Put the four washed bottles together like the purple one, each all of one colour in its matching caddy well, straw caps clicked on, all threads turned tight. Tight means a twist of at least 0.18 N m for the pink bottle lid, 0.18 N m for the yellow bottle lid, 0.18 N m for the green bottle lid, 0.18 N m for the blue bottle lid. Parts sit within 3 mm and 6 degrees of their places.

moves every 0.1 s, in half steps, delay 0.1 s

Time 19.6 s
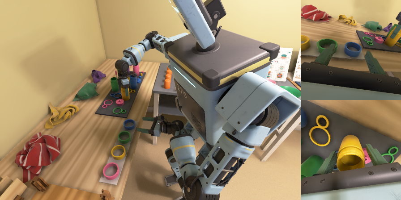C537 R452660485501600500542500409078e505577532 L485659404407517532532500595080e546647310

hold
hold
hold
hold
hold
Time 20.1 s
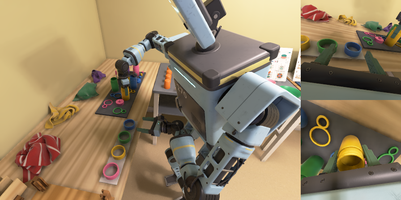C537 R452660485501600500542500409058e505577532 L485659404407517532532500595080e546647310

hold
R500500500500500500490
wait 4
R500482500
R501464499
R513450488
R525444474
R539460457
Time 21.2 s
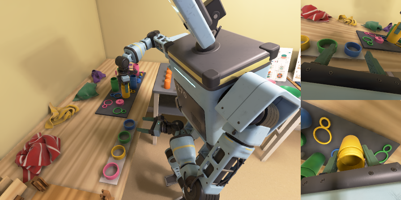C537 R455649482500600500542500409058e508575534 L485659404407517532532500595080e546647310

R544484439500500500500
R536494417
R521496401
R511498393e408504454
R503498393e404502444
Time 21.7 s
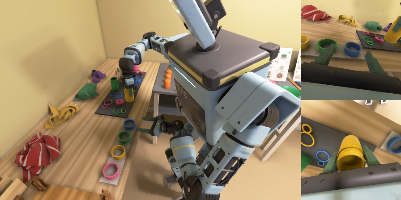C537 R463647461500600500542500409058e499577530 L485659404407517532532500595080e546647310

R497496392e402502430
R497500392
R494498392
R494498395
R493498393e432504403
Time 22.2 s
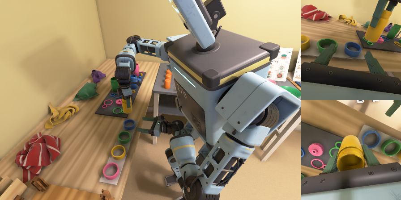C537 R462646431500600501541500409058e473578509 L485659404407517532532500595080e546647310

R493496393e440500401
R493496393e449502398
R491498395e459506397
R490498393e469504396
R493498393e476504395
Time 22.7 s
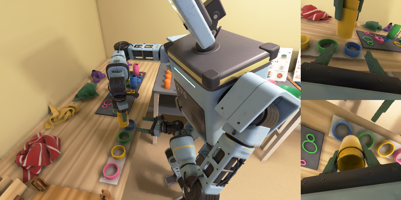C537 R459646402500600501541500409058e457579480 L485659404407517532532500595080e546647310

R493500393e484506396
R491502395e493508399
R491502403e499504406
R495506416
R496510442
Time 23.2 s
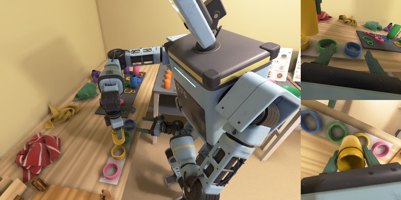C537 R458646371500600501541500409058e454581447 L485659404407517532532500595080e546647310

R497512467
R498518489
R499520499
R499512501
hold
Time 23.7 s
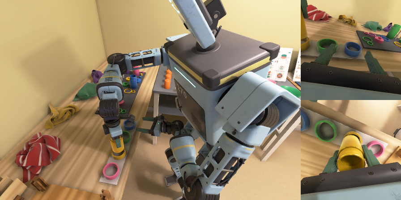C537 R457650367500600500542500409058e455584442 L485659404407517532532500595080e546647310

hold
hold
R499508496
R499516490
R500518492
R500512497
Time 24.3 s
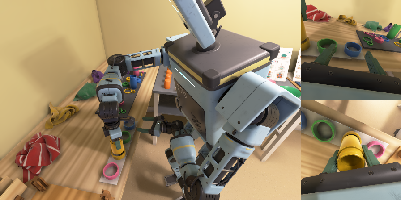C537 R457653366500600500541500409058e455585441 L485659404407517532532500595080e546647310

R500510500
R500512500
R500520500
R500528500
R500528500
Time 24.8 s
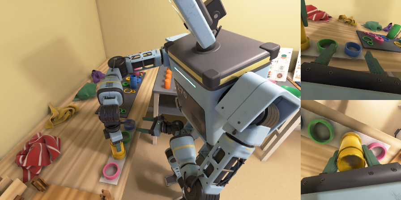C537 R457658365500600500542500409058e456588441 L485659404407517532532500595080e546647310

R500520500
R500510500
hold
hold
R500504500500500500520
hold
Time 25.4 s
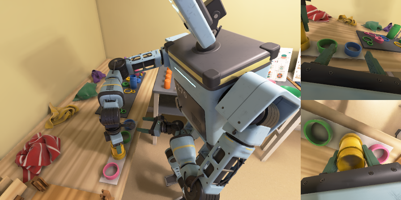C537 R457661365500600500542500409058e456590440 L485659404407517532532500595080e546647310

hold
hold
R500490500
R499474501e494480503
R499452501e493466504
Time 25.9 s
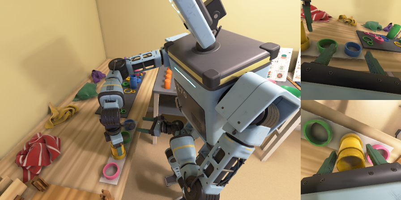C537 R457660365500600500542500409078e456590440 L485659404407517532532500595080e546647310

R500430500
R497420508500498500500
R496432528500496500500
R490450555500494500500
R481466584500494500500
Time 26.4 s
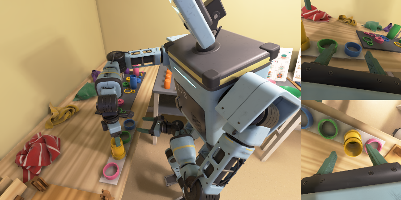C537 R456643368500600500543500410078e454580445 L485659404407517532532500595080e546647310

R479480599501496499500e499482598
R479488605501496499500e506484602
R479496605500496500500e514492606
R477500606500496500500e521496605
R477502606501496499500e529498598
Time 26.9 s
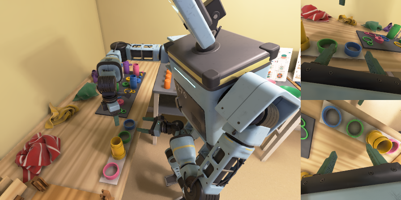C537 R450637398500600499547500412078e456575477 L485659404407517532532500595080e546647310

R479504605501496499500e535500595
R479504605e540498593
R479506608501496499500e546500587
R477502604500494500500e551498581
R477504604501496501500e553498574
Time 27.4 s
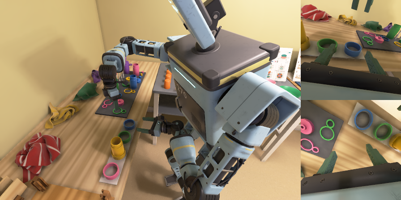C537 R444638427500600499551499414078e468575503 L485659404407517532532500595080e546646310

R479506608503496500500e556500571
R477504606500496500500e559498565
R477502604500496500500
R477504606
R477506606503496500500
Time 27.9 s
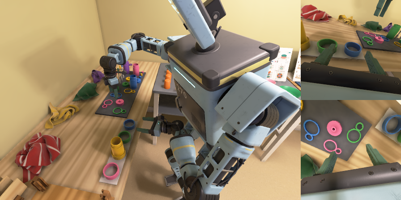C537 R438639457500600499554499416078e484575520 L485659404407517532532500595080e546647310

R479504605501494501500
R479502605500496500500
R477504606500496500500
R477504606
R477504606503496500500
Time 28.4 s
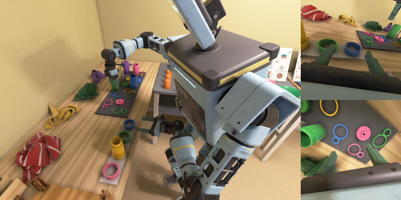C537 R432641487500600499558499419078e497575529 L485659404407517532532500595080e546647310

R477504604503494500500
R479504597
R483504577500498500500
R489502553
R494500529501498501500
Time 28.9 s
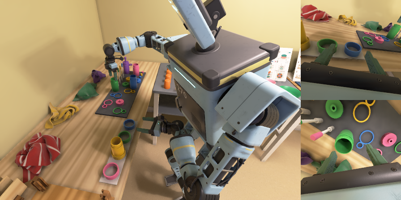C537 R427642510501600500561499420078e500575530 L485659404407517532532500595080e546647310

R497500511
hold
hold
hold
hold
R501512499
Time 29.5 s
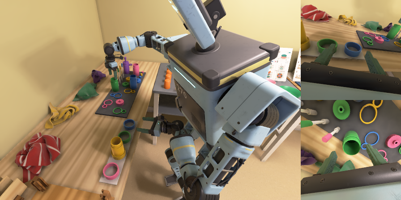C537 R426642514500600500561500421078e501575531 L485659404407517532532500595080e546647310

R503528497
R501544499
R501554499
R501554499
R500546500
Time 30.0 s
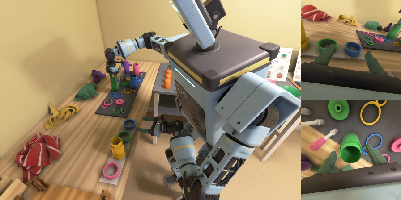C537 R427653514500600500561500421078e499577530 L485659404407517532532500595080e546647310

R500536500
R500526500
R500512500
hold
hold
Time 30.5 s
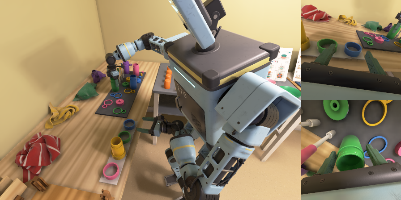C537 R427659514500600500561500421078e497578529 L485659404407517532532500595080e546647310

R501500501500500500474
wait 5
R500500500500500500490
hold
hold
hold
hold
R500484497
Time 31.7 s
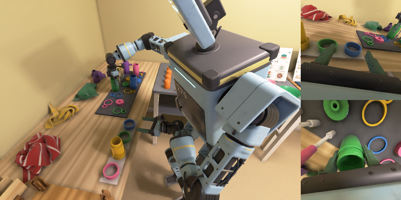C537 R427659514500600500561500421058e498578529 L485659404407517532532500595080e546647310

R502466490
R509456465
R518456436
R524466413
R528476402
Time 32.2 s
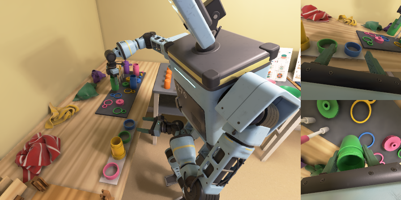C537 R430650504500600501561501421058e499577530 L485659404407517532532500595080e546647310

R528486397499500499500
R530492395
R528496397
R528498400
R529498398e456504472
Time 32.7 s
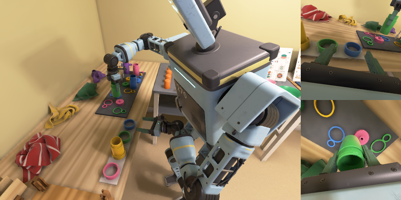C537 R438647473500600500561500421058e492578526 L485659404407517532532500595080e546647310

R530498395e449502465
R528496397
R528498397
R528500397
R530498395
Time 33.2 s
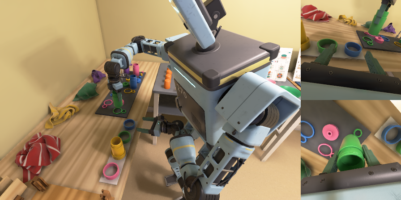C537 R445646447500600501561500421058e480580516 L485659404407517532532500595080e546647310

R529498398e443508433
R529500398e444506426
R528500397e448508418
R528500397e452510411
R529500398e458512409
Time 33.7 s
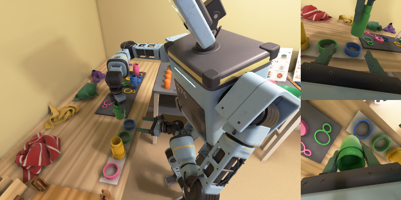C537 R453646418500600501561501421058e464583496 L485659404407517532532500595080e546647310

R528502400e464514406
R526504407e474512411
R523506420e481510423
R516508443e489508446
R509514468
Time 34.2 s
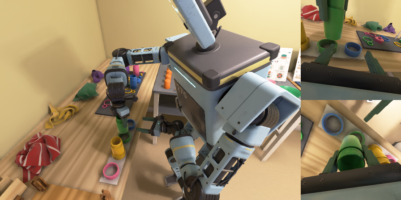C537 R460647393500600501561501421058e455586470 L485659404407517532532500595080e546647310

R502516487
R500520497
R500512500
hold
hold
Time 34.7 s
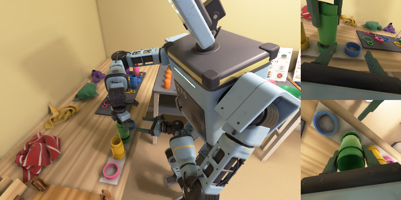C537 R461651390500600501561500421058e455589466 L485659404407517532532500595080e546647310

R500506500
R500512500
R501514499
R501510499
R500510500
R500512500
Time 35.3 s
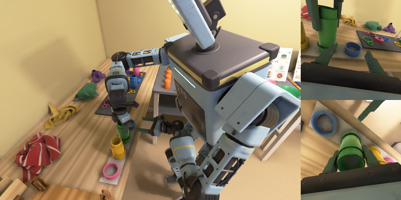C537 R461654390500600501561500421058e455590466 L485659404407517532532500595080e546647310

R500522500
R500528500
R500526500
R500518500
hold
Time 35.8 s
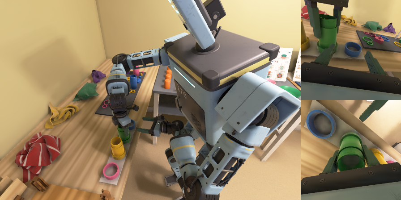C537 R461660390500600501561501421058e456593465 L485659404407517532532500595080e546647310

hold
R501502501499500499500
hold
R500502500500500500520
hold
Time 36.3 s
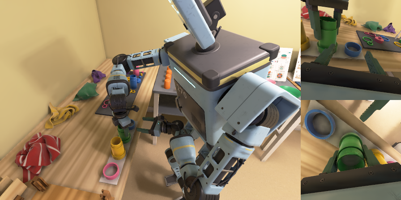C537 R461661390500600500561500421058e456594466 L485659404407517532532500595080e546647310

hold
hold
hold
hold
R500492500
R500476500
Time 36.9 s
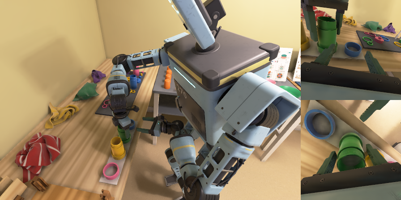C537 R461660390500600500561500421078e456594466 L485659404407517532532500595080e546647310

R500454500
R500434500e493462504
R500434506e494458508
R499450514
R501464537
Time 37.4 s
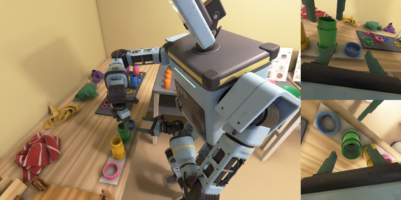C537 R461646391500600500561500421078e455587467 L485659404407517532532500595080e546647310

R502474568
R502482592
R502486603
R503490608
R503494608
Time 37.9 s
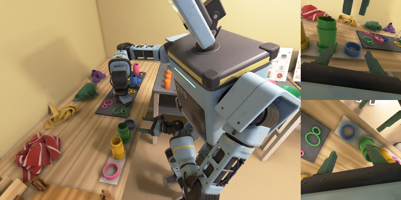C537 R462640416500600500561500421078e463582493 L485659404407517532532500595080e546647310

R503496608e563482600
R501496609
R503496608
R504496606
R501496606
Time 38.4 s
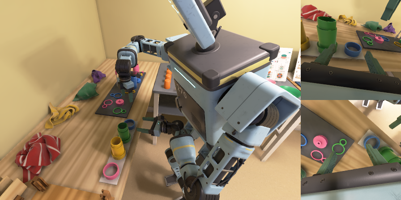C537 R462639446500600499561500421078e484578520 L485659404407517532532500595080e546647310

R501496606
R501496606
R501496609
R501498606
R503498608e591490526
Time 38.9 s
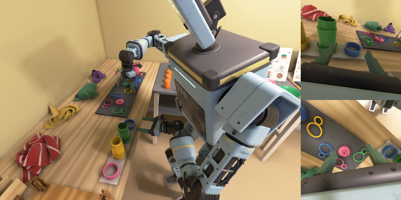C537 R463638473500600499561499421078e507574533 L485659404407517532532500595080e546647310

R501496609e588494520
R500496608e576494513
R500498608e566492508
R501502609503500500500e558492504
R503506605e548494503
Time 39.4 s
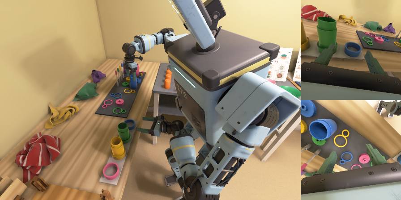C537 R464637507500600500561499421078e533571539 L485659404407517532532500595080e546647310

R502508598e535496500
R500514578e521498500
R502520550
R500514524
hold
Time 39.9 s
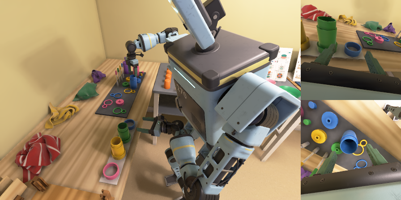C537 R464641524500600500561500421078e538571539 L485659404407517532532500595080e546647310

hold
R500500500
hold
R500508500
R499520501
R499536501
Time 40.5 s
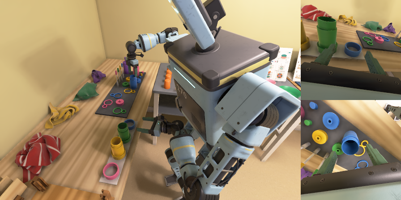C537 R464642525500600500561500421078e538571539 L485659404407517532532500595080e546647310

R500550503
R500554503
R500552500
R501544499e490510501
R501532501
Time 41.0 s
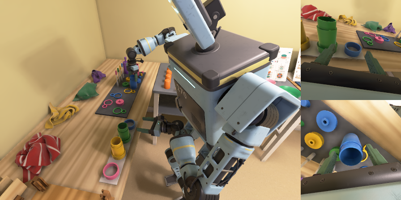C537 R464656525501600500561500421078e533572539 L485659404407517532532500595080e546647310

R500518500
R501508499
R500502500
hold
R500500500500500500474
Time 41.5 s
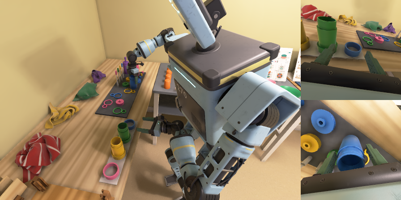C537 R464660525500600500561500421078e532572539 L485659404407517532532500595080e546647310

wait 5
R500500500500500500490
hold
hold
hold
hold
R500484500
R500468492
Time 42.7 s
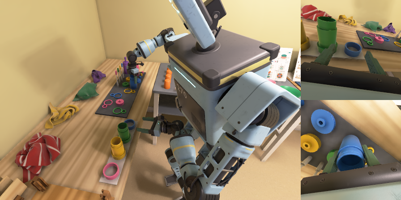C537 R464659525500600500561500421058e533572539 L485659404407517532532500595080e546647310

R500458465
R500456438
R502466418
R502476404e475506499
R501484400e463512498
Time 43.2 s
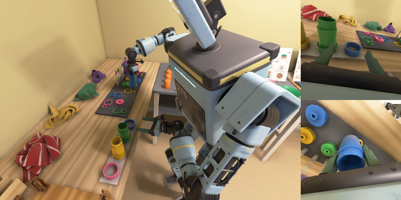C537 R464649513500600501561501421058e533571539 L485659404407517532532500595080e546647310

R501490397
R501494397
R501498397497500500500
R501498397
R503498398
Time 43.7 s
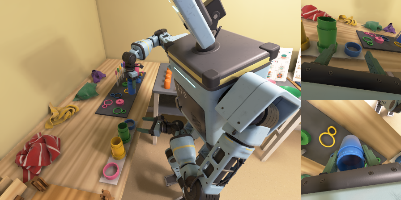C537 R465647482500600500561500421058e513574535 L485659404407517532532500595080e546647310

R501498397
R501498400
R503498398
R503498398e404512438
R503500398e406506431
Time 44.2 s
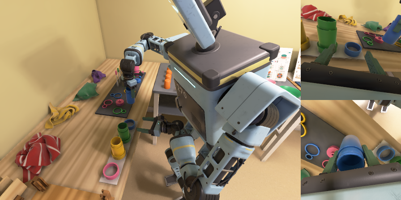C537 R465646456500600500561500421058e493578526 L485659404407517532532500595080e546647310

R500498398
R501500397
R502502401
R502504409
R501506424
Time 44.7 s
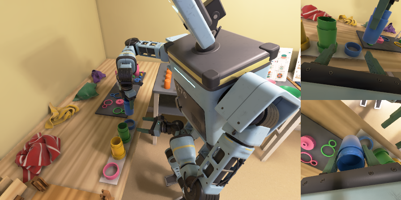C537 R465647425500600500561500421058e466582498 L485659404407517532532500595080e546647310

R500510449
R500514473
R501518489
R501518499
R500510500
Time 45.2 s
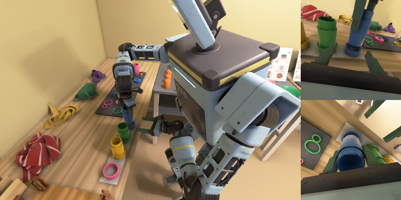C537 R465650415500600500561500421058e462585491 L485659404407517532532500595080e546647310

R500504500
Re499492499
hold
hold
R500506500
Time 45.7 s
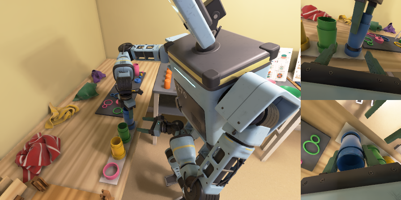C537 R465651415500600500561500421058e462585490 L485659404407517532532500595080e546647310

R500512500
R500512500
R500510500
R500510500
R500514500
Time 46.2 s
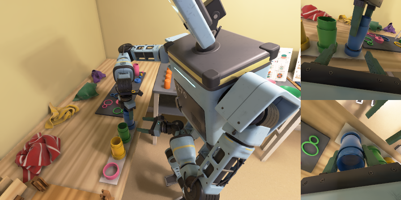C537 R465654415500600500561500421058e462586490 L485659404407517532532500595080e546647310

R500522500
R500528500
R500524500
R500516500
R500508500
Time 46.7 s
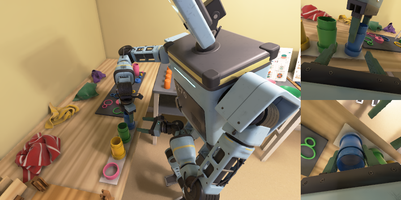C537 R465660415500600500561500421058e462589490 L485659404407517532532500595080e546647310

hold
R500502500
hold
R500502500499500499520
hold
hold
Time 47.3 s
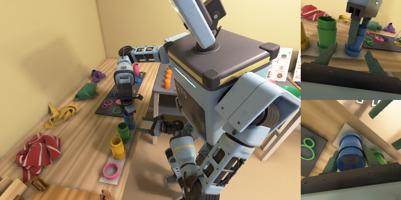C537 R465661415500600500561500421065e462590490 L485659404407517532532500595080e546647310

hold
R500498500
R500484500
R500466500
R500446500
